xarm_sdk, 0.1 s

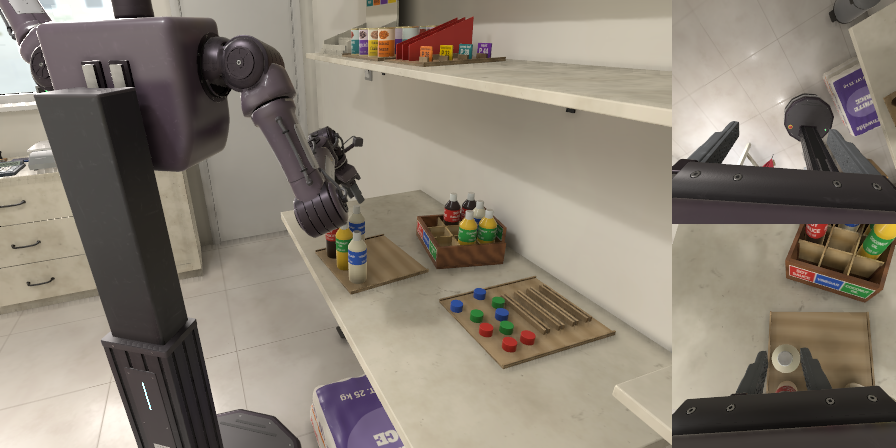R 444 -332 188, 35 -33 -88, -70 -71 -1, 40. L 432 299 506, 0 0 -100, 0 -100 0, 110. Base. Camera -700 -607 647, 87 26 -42, 27 -96 -4
right.set_servo_cartesian([443.7, -332.0, 188.2, -179.6, -28.9, -44.7])
right.set_gripper_position(310)
left.set_servo_cartesian([432.1, 299.1, 506.4, 180.0, 0.1, 0.0])
left.set_gripper_position(850)
base.move(0.0, 0.0, 0.0)

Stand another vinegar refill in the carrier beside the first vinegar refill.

right.set_servo_cartesian([443.8, -331.8, 182.4, -179.6, -28.9, -44.7])
left.set_servo_cartesian([432.0, 299.3, 506.4, 180.0, 0.0, 0.0])
